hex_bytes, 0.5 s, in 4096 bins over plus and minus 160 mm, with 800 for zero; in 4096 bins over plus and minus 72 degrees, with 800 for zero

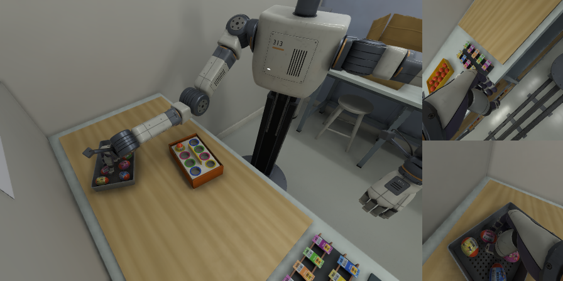R -401 651 477, -27 94 -22, -64 0 77, 16, tips 15 25 124, 15 68 126, 7 44 71, -10 40 63, -21 40 57. L 491 549 294, 28 95 15, 83 -31 46, 18, tips 15 -30 124, 21 -63 126, 4 -63 125, -13 -64 122, -28 -66 109. Base. Camera 688, 1 71 70, 100 -2 0

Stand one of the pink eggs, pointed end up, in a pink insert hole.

8C681C5FE89380366FFC38008008008008008008018017C98018057D37FF80E7E6800800800800800800CFB800800800800800800800800800800800800800800800800800800
